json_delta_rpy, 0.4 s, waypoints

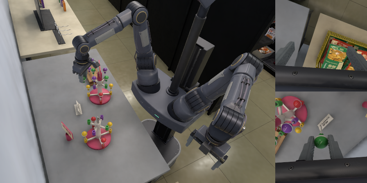R 457 -296 288, 1 -3 -100, 90 43 -1, 27. L 380 402 394, 0 0 -100, 0 100 0, 110. Base. Camera 857 428 1068, -54 -44 -72, -73 67 13

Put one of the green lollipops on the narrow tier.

{"right": {"position": {"x": 71.0, "y": 128.9, "z": -15.1}, "rotation": {"roll": -0.6, "pitch": -0.4, "yaw": 0.0}, "grip": 0.20}, "left": {"position": {"x": 0.0, "y": 0.7, "z": -0.3}}, "base": {"forward": -0.1, "left": 0.1, "turn_left": 0.0}}
